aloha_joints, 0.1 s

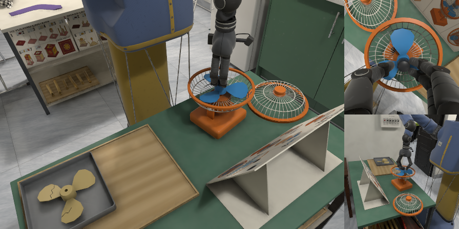R joints 124 17 -117 126 -58 16 -117, 568 19 203, 1 1 -100, 68 -74 0, 35, tips 0 -30 177, 15 28 178, -15 28 178. Torso joints 687. Camera 1140 -468 755, -64 32 -70, 50 87 -5
[2.158, 0.291, -2.046, 2.192, -1.014, 0.284, -2.037, 0.23, 0.000, -0.030, 0.177, 0.015, 0.028, 0.178, -0.015, 0.028, 0.178, 0.687]

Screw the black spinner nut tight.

[2.180, 0.286, -2.075, 2.194, -0.979, 0.293, -2.464, 0.23, 0.000, -0.030, 0.177, 0.015, 0.028, 0.178, -0.015, 0.028, 0.178, 0.687]
